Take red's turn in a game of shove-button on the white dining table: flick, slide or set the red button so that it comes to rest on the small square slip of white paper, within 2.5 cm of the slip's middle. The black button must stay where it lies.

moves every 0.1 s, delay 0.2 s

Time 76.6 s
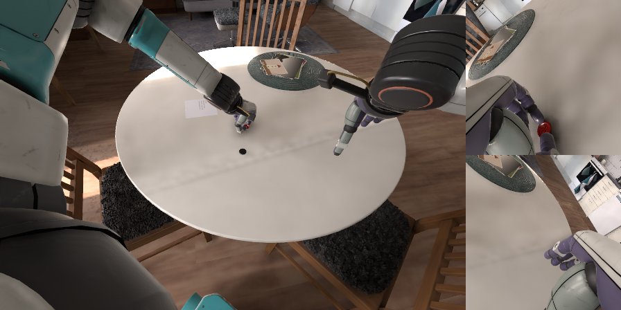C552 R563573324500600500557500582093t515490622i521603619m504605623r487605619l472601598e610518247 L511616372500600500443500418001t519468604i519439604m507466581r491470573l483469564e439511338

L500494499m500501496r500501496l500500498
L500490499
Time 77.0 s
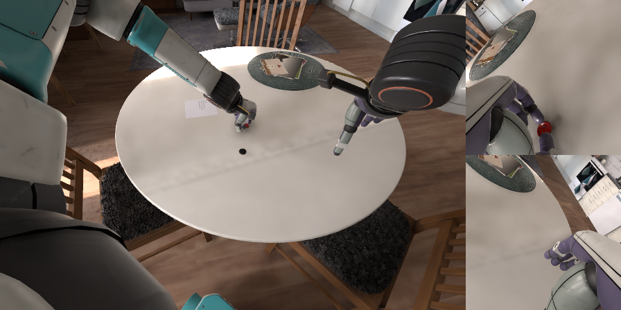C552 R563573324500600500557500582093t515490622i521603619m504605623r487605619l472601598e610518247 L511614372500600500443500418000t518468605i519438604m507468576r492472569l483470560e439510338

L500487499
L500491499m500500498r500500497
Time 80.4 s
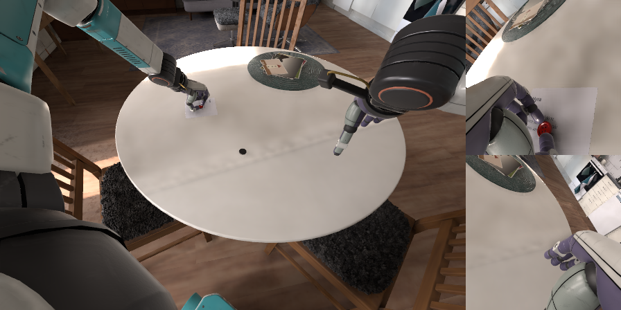C552 R563573324500600500557500582093t515490622i521603619m504605623r487605619l472601598e610518247 L468615400500600500443500418000t517468605i519438604m507468572r492471567l483469559e429506334

Li499498500r500500499l500500501
Lt500504500i499496501l500500501
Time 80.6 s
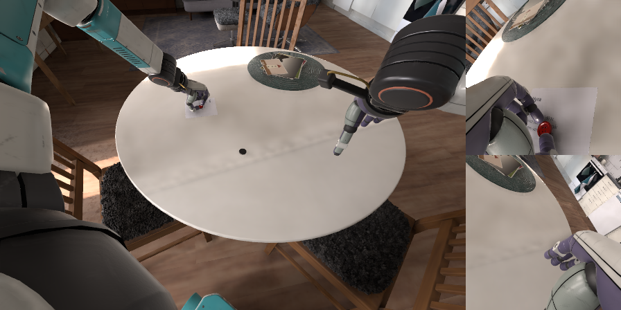C552 R563573324500600500557500582093t515490622i521603619m504605623r487605619l472601598e610518247 L468615400500600500443500418001t518469604i519437604m507468572r491471567l483469558e429506334

Lt500505501i499494501m500499505r500500503l500500502
Lt499504500m500498507r500498505l500500508
Lm500498509r500499506l500499506
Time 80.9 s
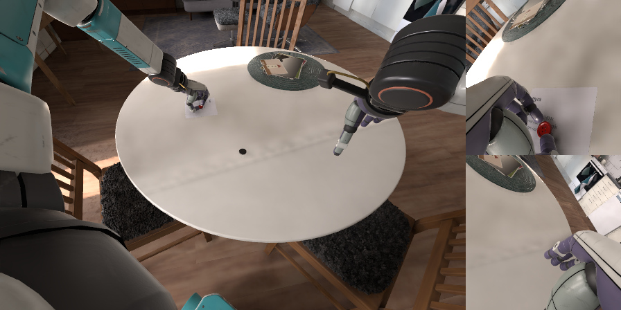C552 R563573324500600500557500582093t515490622i521603619m504605623r487605619l472601598e610518247 L468615400500600500443500418003t518470604i518436604m507468572r492471567l482469558e429506334

Lm500497508r500498505
L500494500m500499503l500500505
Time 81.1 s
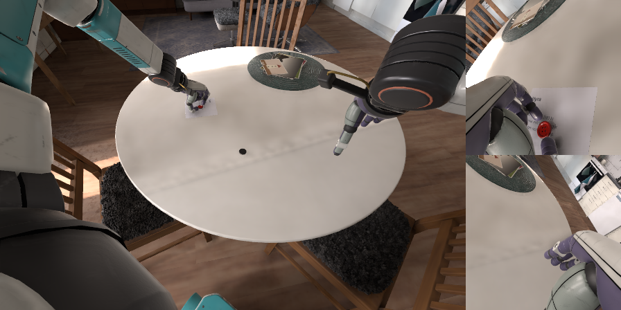C552 R563573324500600500557500582093t515490622i521603619m504605623r487605619l472601598e610518247 L468615400500600500443500418009t518474605i518432605m507467576r492471569l482469561e429506334

L500487499m500499503r500499503l500500505
L500476498m500499503l500499502
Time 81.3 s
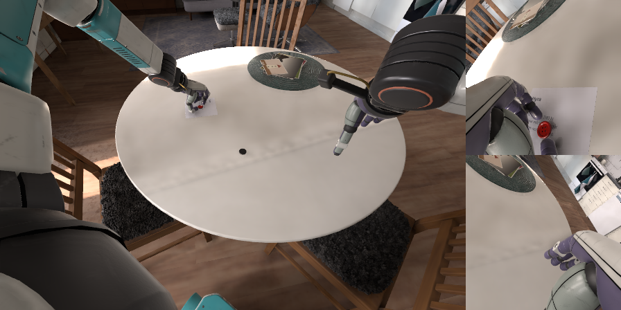C552 R563573324500600500557500582093t515490622i521603619m504605623r487605619l472601598e610518247 L468615400500600500443500418011t517474604i518431605m507466581r492470573l482468564e429506334

L498466496r499500502l500499502
L495457492m499499503r499500502l500499502
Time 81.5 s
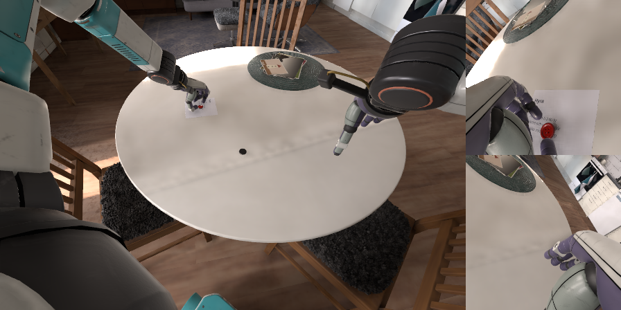C552 R563573324500600500557500582093t515490622i521603619m504605623r487605619l472601598e610518247 L468613400500600500443500418011t517474604i518431605m507465583r492469575l482469567e430503333

L491454488
L491461487r500500501
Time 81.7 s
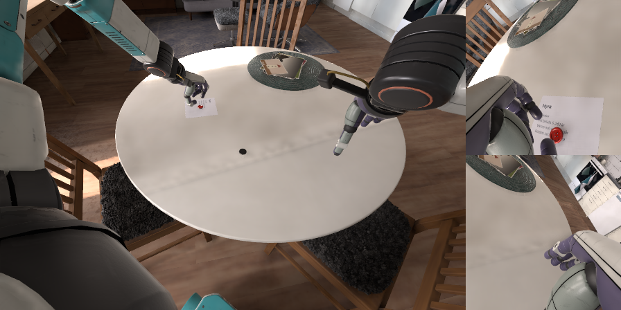C552 R563573324500600500557500582093t515490622i521603619m504605623r487605619l472601598e610518247 L468605399500600500443500418012t517474604i518431605m507464585r492469576l482468568e431496331

L492473489
L495486494
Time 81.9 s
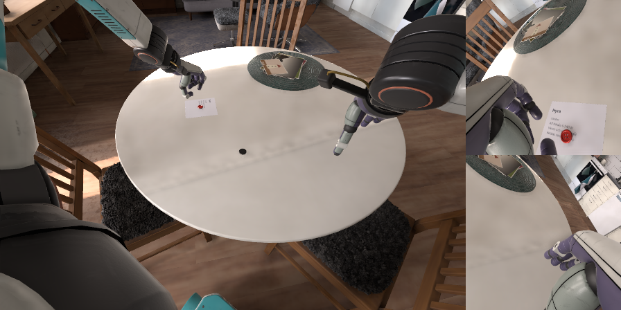C552 R563573324500600500557500582093t515490622i521603619m504605623r487605619l472601598e610518247 L466595397500600501443500418012t517474604i518431605m506464586r491469578l482468570e432486327

hold
hold
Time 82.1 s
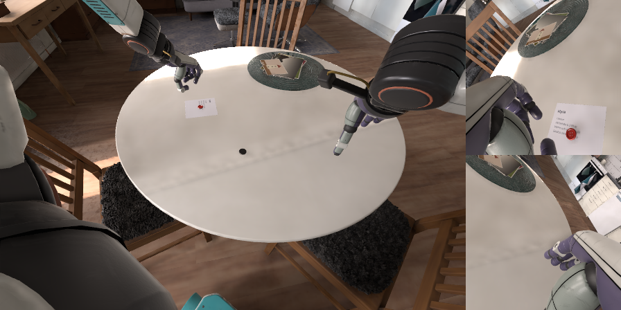C552 R563573324500600500557500582093t515490622i521603619m504605623r487605619l472601598e610518248 L464589394500600501443500417012t517474604i518431605m506464587r491469578l482468570e433480324

hold
hold
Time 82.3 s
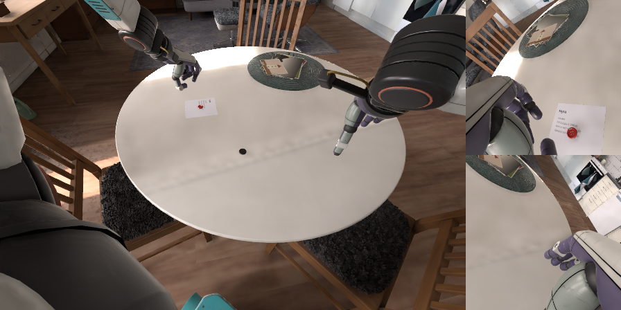C552 R563573324500600500557500582093t515490622i521603619m504605623r487605619l472601598e610518247 L464587394500600500443500418012t517474604i518431605m506464587r491469578l482468570e434479323

hold
hold
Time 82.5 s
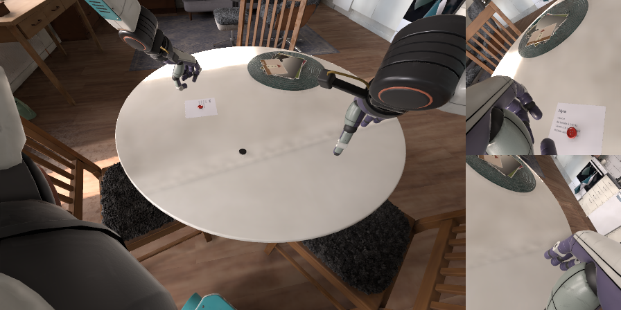C552 R563573324500600500557500582093t515490622i521603619m504605623r487605619l472601598e610518247 L464588394500600500443500418012t517474604i518431605m506464587r491469578l482468570e434479324

hold
hold
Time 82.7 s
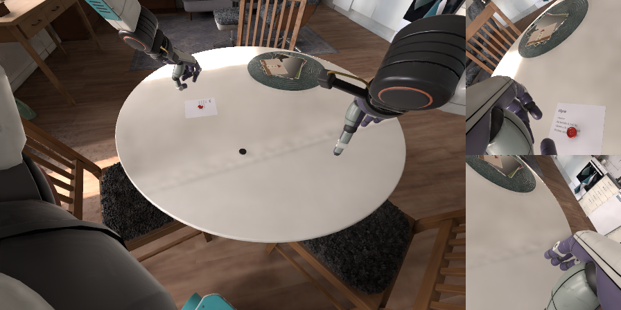C552 R563573324500600500557500582093t515490622i521603619m504605623r487605619l472601598e610518247 L464588394500600500443500418012t517474604i518431605m506464587r491469578l482468570e434479324

hold
hold
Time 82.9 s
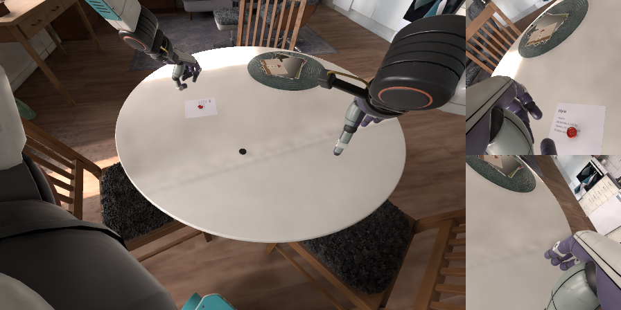C552 R563573324500600500557500582093t515490622i521603619m504605623r487605619l472601598e610518247 L464588394500600500443500418012t517474604i518431605m506464587r491469578l482468570e434479324

hold
hold
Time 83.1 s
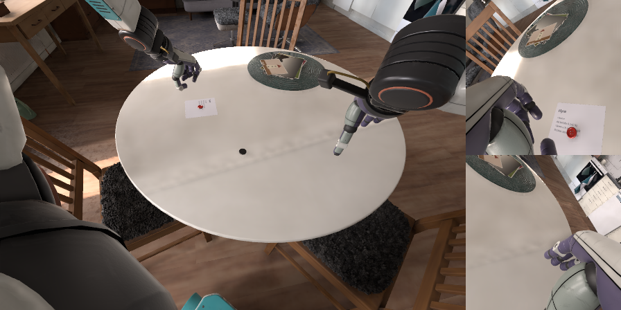C552 R563573324500600500557500582093t515490622i521603619m504605623r487605619l472601598e610518247 L464588394500600500443500418012t517474604i518431605m506464587r491469578l482468570e434479324

done
